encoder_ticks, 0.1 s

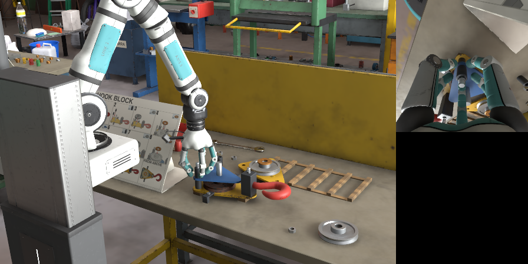R joints 26 19 136 0 25 -8, 382 -155 83, 0 0 -100, 95 -30 0, 40, tips 0 -28 146, 26 -9 147, 17 22 146, -16 22 147, -27 -9 146. Torso joints 697. Base. Camera -907 -1144 833, 74 57 -35, 59 -80 -4
2343,2264,3598,2050,2331,1953,40,0,-28,146,26,-9,147,17,22,146,-16,22,147,-27,-9,146,697,0,0,2048

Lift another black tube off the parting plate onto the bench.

2343,2263,3598,2050,2330,1953,36,0,-25,146,23,-7,147,15,20,146,-14,19,147,-24,-8,146,697,0,0,2048
